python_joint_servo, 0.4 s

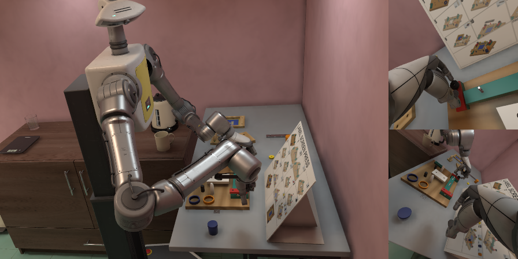R joints 12 63 -24 123 87 -67 -43, 465 -298 151, 0 0 -100, 13 99 0, 17, tips 16 27 122, 17 75 123, 7 47 80, -11 43 71. L joints 19 25 -61 114 -6 -89 73, 498 71 65, -1 -1 -100, -100 -8 1, 16, tips 16 -28 122, 17 -74 124, 7 -47 80, -11 -43 71. Torso joints 909. Base. Camera 399 -1259 922, -7 89 -45, 99 3 -11
right.servo_j([0.216, 1.102, -0.413, 2.142, 1.516, -1.173, -0.747])
right.gripper.move(0.017)
right.move_thumb(0.016, 0.027, 0.122)
right.move_index(0.017, 0.075, 0.123)
right.move_middle(0.007, 0.047, 0.080)
right.move_ring(-0.011, 0.043, 0.071)
left.servo_j([0.335, 0.428, -1.056, 1.998, -0.110, -1.553, 1.272])
left.gripper.move(0.016)
left.move_thumb(0.016, -0.028, 0.122)
left.move_index(0.017, -0.074, 0.124)
left.move_middle(0.007, -0.047, 0.080)
left.move_ring(-0.011, -0.043, 0.071)
torso.move(0.909)
base.move(0.000, 0.000, 0.000)

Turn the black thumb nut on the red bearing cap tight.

right.servo_j([0.217, 1.100, -0.415, 2.145, 1.512, -1.174, -0.742])
right.move_thumb(0.016, 0.028, 0.122)
left.servo_j([0.305, 0.213, -0.988, 1.837, -0.289, -1.850, 1.563])
left.move_middle(0.007, -0.047, 0.079)
left.move_ring(-0.011, -0.044, 0.071)
